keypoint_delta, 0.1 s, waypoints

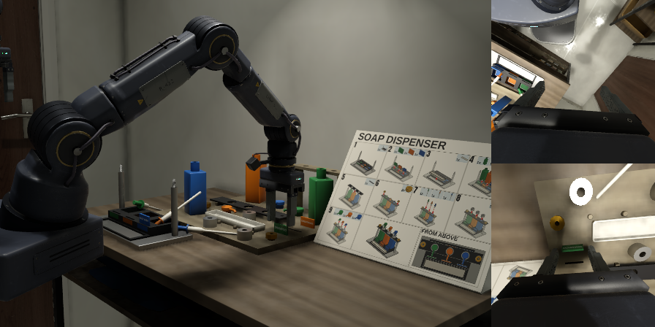R 88 358 1364, 0 100 0, -65 0 76, 57. L -640 68 1445, 0 100 0, -93 0 37, 110. Base. Camera 1192, 0 16 99, 100 0 0

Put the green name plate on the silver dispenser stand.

R500517500 L499500500 B500500500
